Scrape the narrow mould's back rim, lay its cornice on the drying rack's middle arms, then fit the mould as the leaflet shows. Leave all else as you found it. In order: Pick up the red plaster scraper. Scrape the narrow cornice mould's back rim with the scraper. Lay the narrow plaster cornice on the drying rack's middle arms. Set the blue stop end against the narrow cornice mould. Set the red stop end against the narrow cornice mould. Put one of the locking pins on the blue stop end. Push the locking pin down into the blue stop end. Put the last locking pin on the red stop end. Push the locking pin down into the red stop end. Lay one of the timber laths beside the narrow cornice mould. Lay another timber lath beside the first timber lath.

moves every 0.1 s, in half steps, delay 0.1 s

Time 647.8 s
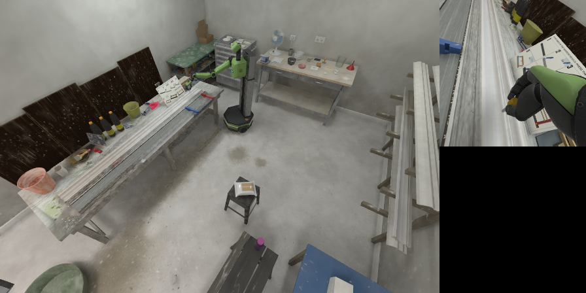C550 R374882851500600501408500460013t516536623i521561625m504565625r488560622e463844890

B501500504
B503500515
B505500530
R500502496 B508500545
R499500494 B510501557
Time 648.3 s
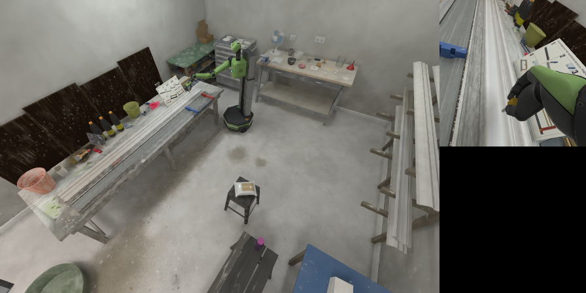C550 R375882842500600500410500456013t516536623i521561625m504565625r488560622e462844885

B511501566
R500500498t501509497m500493497 B512501570
B513501572
B513501571
B512501566
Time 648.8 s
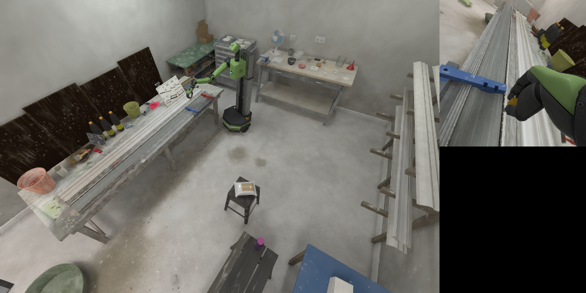C550 R386882794500600500424500435012t516536623i521561625m504565625r488560622e459844856

B511501558
Rt500510497i499495498 B509500548
R500498502 B506500535
B504500520
R500498504
